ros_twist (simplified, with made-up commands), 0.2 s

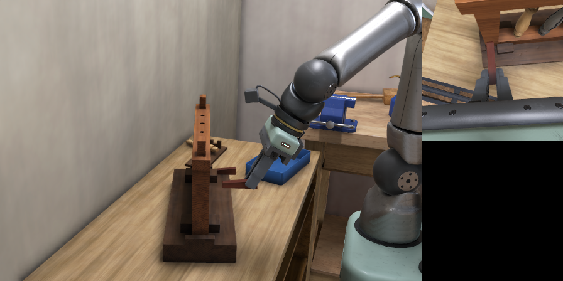R 324 326 170, 44 15 -89, 32 -95 0, 11. Base. Camera 134 1178 568, 29 -89 -34, -95 -31 2

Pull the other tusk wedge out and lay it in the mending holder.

twist: {linear: {x: 0.024, y: 0.011, z: -0.234}, angular: {x: 0.00, y: 0.06, z: 0.00}}
gripper: {position: 0.000}
cmd_vel: {linear: {x: 0.000, y: 0.000}, angular: {z: 0.00}}
